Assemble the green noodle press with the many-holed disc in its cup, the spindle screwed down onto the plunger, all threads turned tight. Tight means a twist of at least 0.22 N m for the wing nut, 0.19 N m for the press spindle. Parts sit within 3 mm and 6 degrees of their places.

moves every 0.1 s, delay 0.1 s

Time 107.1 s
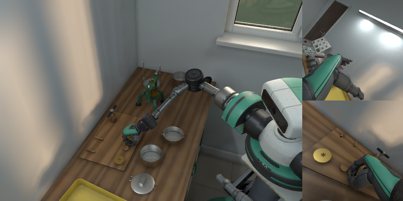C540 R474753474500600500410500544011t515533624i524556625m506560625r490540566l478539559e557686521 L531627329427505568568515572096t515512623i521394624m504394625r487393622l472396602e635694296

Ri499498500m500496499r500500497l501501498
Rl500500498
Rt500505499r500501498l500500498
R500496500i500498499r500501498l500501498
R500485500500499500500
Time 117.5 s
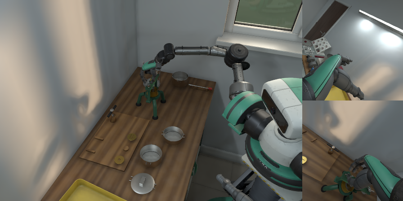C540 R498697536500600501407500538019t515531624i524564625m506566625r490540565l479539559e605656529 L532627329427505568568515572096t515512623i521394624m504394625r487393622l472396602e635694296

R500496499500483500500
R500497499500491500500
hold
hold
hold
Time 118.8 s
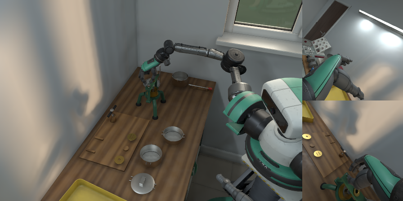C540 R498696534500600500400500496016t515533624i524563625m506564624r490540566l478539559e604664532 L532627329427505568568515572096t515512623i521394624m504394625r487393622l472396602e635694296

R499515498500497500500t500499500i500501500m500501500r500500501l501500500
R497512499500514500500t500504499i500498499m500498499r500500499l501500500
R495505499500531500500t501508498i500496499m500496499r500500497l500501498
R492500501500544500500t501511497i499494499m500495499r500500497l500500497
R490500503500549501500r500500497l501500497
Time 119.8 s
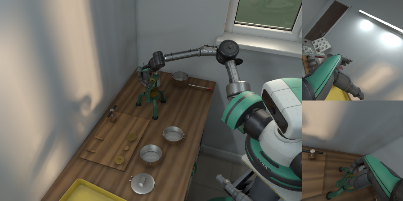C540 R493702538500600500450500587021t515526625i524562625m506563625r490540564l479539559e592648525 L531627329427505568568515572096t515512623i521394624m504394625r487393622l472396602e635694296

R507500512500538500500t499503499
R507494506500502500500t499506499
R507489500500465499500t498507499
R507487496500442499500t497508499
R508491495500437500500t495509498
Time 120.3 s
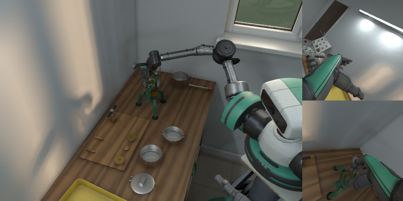C540 R494700541500600500467500595022t518526625i524562625m506563625r490540566l479539559e588646523 L531627329427505568568514572096t515512623i521394624m504394625r487393622l472396602e635694296

R505496494499437500500t499503499
R503499493500438500500t501500500
R502500494500439500500t501498501
R503500494499439500500
R504499494499439500500
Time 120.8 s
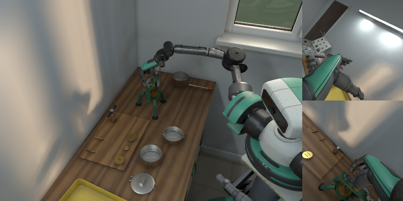C540 R497698538501600501402501518015t515532624i524562625m506563625r490540566l479539559e604661531 L531627329427505568568515572096t515512623i521394624m504394625r487393622l472396602e635694296

R504500493499439500500
R502506495499456500500
R500512497500480500500
R500512498501509500500
R500506496501531500500
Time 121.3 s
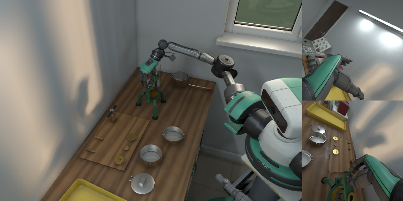C540 R498701535500600500418500443017t514531625i524562625m506563625r490540566l479539559e594674534 L531627329427505568568515572096t515512623i521394624m504394625r487393622l472396602e635694296

R498501494500545500500
R495500494500551501500
R491500496500553501500t504502499
R489499498501555501500
R488499503501557501500t505504499
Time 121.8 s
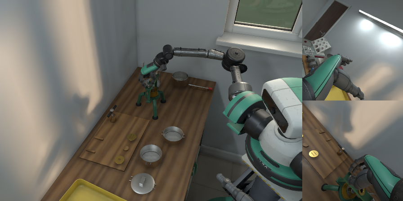C540 R497702534501600500402501518019t512529625i524562625m506563625r490540566l479539559e604662531 L532627329427505568568515572096t515512623i521394624m504394625r487393622l472396602e635694296

R488499507501558501500t505505499
R492500512501557501500t505506499
R496500515501556501500
R501500516501553501500t503507499
R505500515501549501500
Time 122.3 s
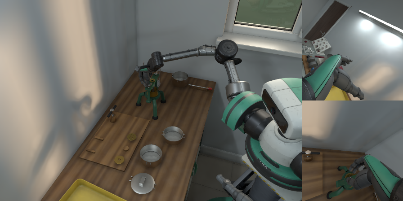C540 R493702539501600499459501591019t517529625i524562625m506563625r490540566l479539559e590647524 L532627329427505568568515572096t515512623i521394624m504394625r487393622l472396602e635694296

R506500511501534500500t500507499
R504500506501517500500
Rt498506498
hold
Rt497504499
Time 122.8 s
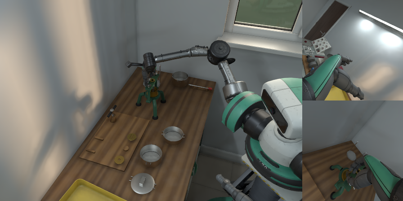C540 R495702542500600500497500600015t518533624i524562625m506563625r490540566l479539559e581646521 L531627329427505568568515572096t515512623i521394624m504394625r487393622l472396602e635694296

hold
R501496500500489500500t497503499
R502490498500467500500t497503499
R504487496500447500500t496502499
R507488494500438500500
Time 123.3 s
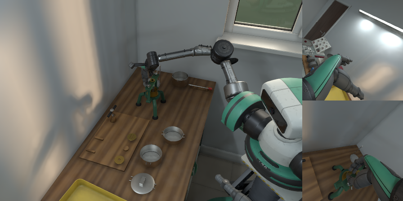C540 R495700541500600500469500595013t517534624i524562625m506563625r490540566l479539559e586646523 L531627329427505568568515572096t515512623i521394624m504394625r487393622l472396602e635694296

R507493494500437500500t495500500
R504497494500439500500t499497501
R502499495500441500500t501497501
R502500494500441500500t502497501
R503500494500441500500
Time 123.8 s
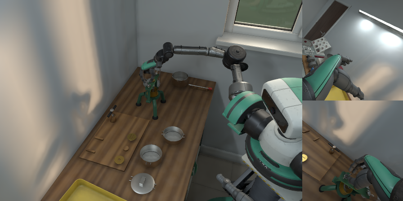C540 R497698538501600500405501531014t513533624i524562625m506563625r490540566l479539559e604658530 L532627329427505568568515572096t515512623i521394624m504394625r487393622l472396602e635694296

R504500494500439500500
R504501494499443500500
R502507496499463500500
R501513498500488500500
R500511498501516500500
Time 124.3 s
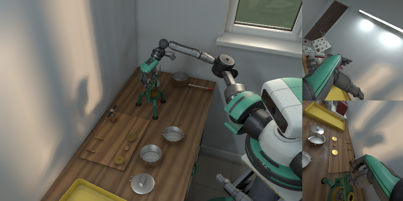C540 R498700535500600500418500442016t515531625i524562625m506563625r490540566l479539559e594673534 L531627329427505568568515572096t515512623i521394624m504394625r487393622l472396602e635694296

R499504496501536500500
R497500495501547500500
R494499495500551500500
R491500498500554501500
R488500501500556501500t502502499
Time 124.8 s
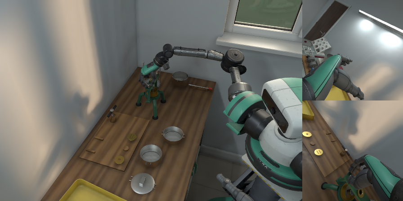C540 R497702534501600500400501505019t513529625i524562625m506563625r490540566l479539559e603664532 L532627329427505568568515572096t515512623i521394624m504394625r487393622l472396602e635694296

R488500505501557501500t503504499
R490500509501558501500
R494500513501557501500t504506499
R498500516500554501500t504507499
R503500516500551500500
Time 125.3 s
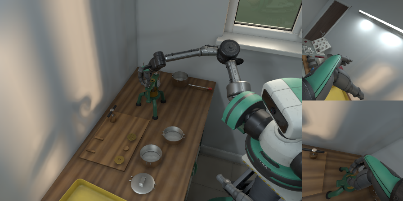C540 R493702538500600500448500585020t514527625i524562625m506563625r490540566l479539559e593647525 L532627329427505568568515572096t515512623i521394624m504394625r487393622l472396602e635694296

R506499514500542500500t502508498
R507494507501506500500t501508498
R506489501500466499500t500508498
R507487496500443499500
R508491496500438499500t497505499
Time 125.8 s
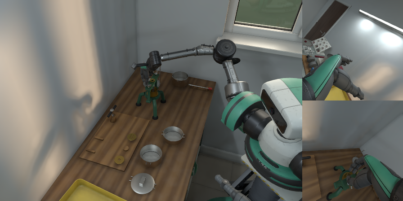C540 R495700540500600500457500590014t519533624i524562625m506563625r490540566l479539559e589646523 L531627329427505568568515572096t515512623i521394624m504394625r487393622l472396602e635694296

R506496495499439500500t497501500
R503499495499440500500t498496501
R502500494499441500500t499495501
R503500494500441500500
R504499494500439500500
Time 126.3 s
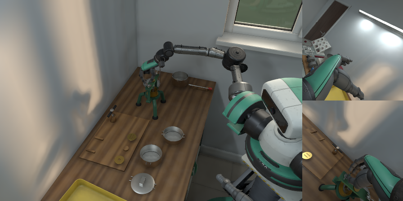C540 R497698538500600500400501510015t515533624i524562625m506563625r490540566l479539559e604660531 L531627329427505568568515572096t515512623i521394624m504394625r487393622l472396602e635694296

R504500494500438500500
R502505495499454500500
R501512497500478499500
R501513498500507499500
R500507496501529500500
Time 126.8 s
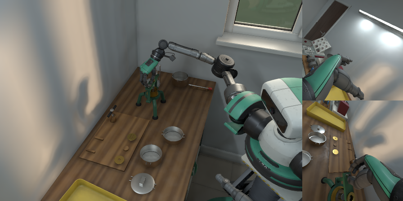C540 R498701535500600500418500442016t515532624i524562625m506563625r490540566l479539559e594673534 L531627329427505568568515572096t515512623i521394624m504394625r487393622l472396602e635694296

R499501495501544500500
R495500494500549500500
R491500496500552501500
R488500499500555501500t503502500
R488499503501557501500
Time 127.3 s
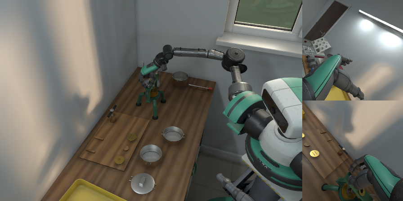C540 R497702534501600500400501507018t513529624i524562625m506563625r490540566l479539559e604662531 L532626330427505568568515572096t515512623i521394624m504394625r487393622l472396602e635694296

R489500508501558501500t504504500
R492500512501557501500t504505499
R496500515501555501500t504506499
R501500516501552500500t503507499
R505500516501549500500t503508499
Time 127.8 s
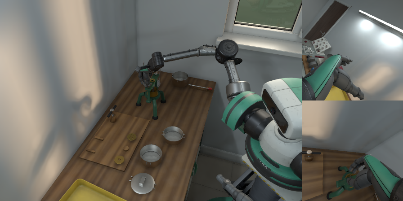C540 R493702538500600500457500590020t515528625i524562625m506563625r490540566l479539559e591647524 L532627329427505568568515572096t515512623i521394624m504394625r487393622l472396602e635694296

R506500512501537500500t502508498
R504500507501519500500t500508498
hold
Rt498505498
hold
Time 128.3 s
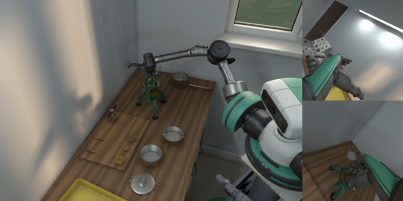C540 R495702542500600500497500600015t518532624i524562625m506563625r490540566l479539559e581646521 L531627329427505568568515572096t515512623i521394624m504394625r487393622l472396602e635694296

Rt497504499
R501497499500491499500
R502491497499469499500t497502500
R504487495499449500500t497502500
R507488494499439500500t496500500
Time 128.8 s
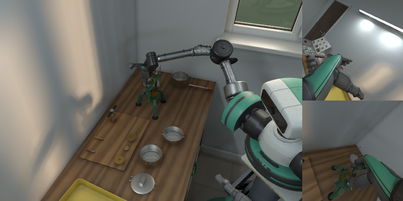C540 R495701541501600500471500596013t517534624i524562625m506563625r490540566l479539559e585646522 L531627329427505568568515572096t515512623i521394624m504394625r487393622l472396602e635694296

R507493494500437500500
R504497494500439500500t499497500
R502500494499441500500t501497500
R502500494499442500500
R503500494499442500500
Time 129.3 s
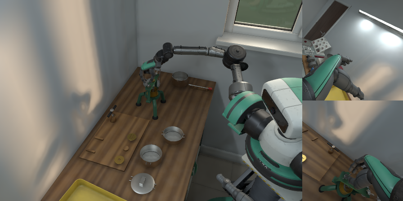C540 R497698538501600500403501524015t514533624i524562625m506563625r490540566l479539559e604657530 L532627329427505568568515572096t515512623i521394624m504394625r487393622l472396602e635694296

R504499494500441500500
R504501494500441500500t500499501
R502506495500459500500
R501513497500483500500
R501512498500512500500
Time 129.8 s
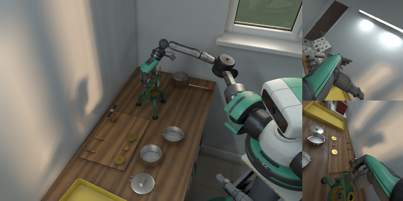C540 R498700535500600500418500442016t514531625i524562625m506563625r490540566l479539559e594673534 L531627329427505568568515572096t515512623i521394624m504394625r487393622l472396602e635694296

R500505496500532500500
R498501495501546500500
R494499495501551500500t501501499
R491500498500553501500
R488499500500555501500
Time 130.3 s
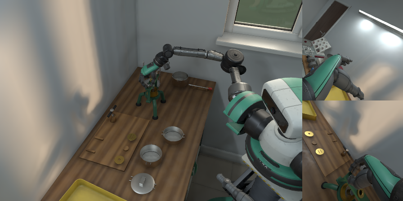C540 R497702534501600500400501502018t513529625i524562625m506563625r490540566l479539559e603665532 L532627329427505568568515572096t515512623i521394624m504394625r487393622l472396602e635694296

R488499504500557501500
R489500509501558501500t503505499
R493500513501557501500t503506499
R497500515501555501500t503507499
R502500516501552501500t503508499
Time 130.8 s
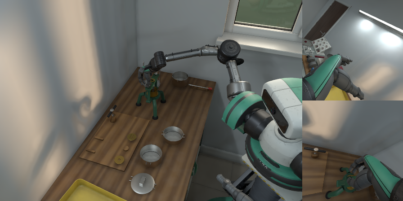C540 R493702537500600500444500583020t514528625i524562625m506563625r490540566l479539559e594647525 L532627329427505568568515572096t515512623i521394624m504394625r487393622l472396602e635694296

R506500515500546500500
R507495509500513499500t502508499
R506489502500473499500
R507487497500446499500t499506498
R508490495500438500500
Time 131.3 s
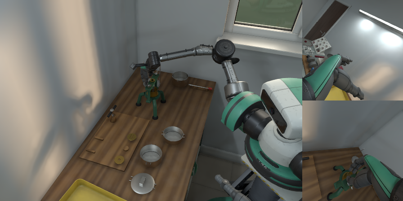C540 R494700541500600500461500592014t519533625i524562625m506563625r490540566l479539559e587646523 L531627329427505568568514572096t515512623i521394624m504394625r487393622l472396602e635694296

R507495495499438500500t496502499
R504498495499440500500t498497501
R502500495500442499500t499495501
R502500494500442500500
R503500494499442500500
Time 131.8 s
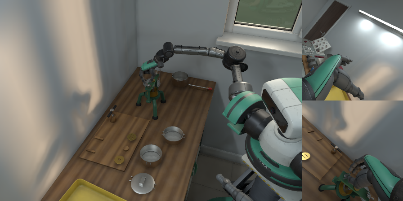C540 R497699538501600500401501514014t515533624i524562625m506563625r490540566l479539559e604659530 L531627329427505568568515572096t515512623i521394624m504394625r487393622l472396602e635694296

R504500494499440500500
R503503494500448500500
R502510496500470500500
R501513498500498499500
R500509497500523500500
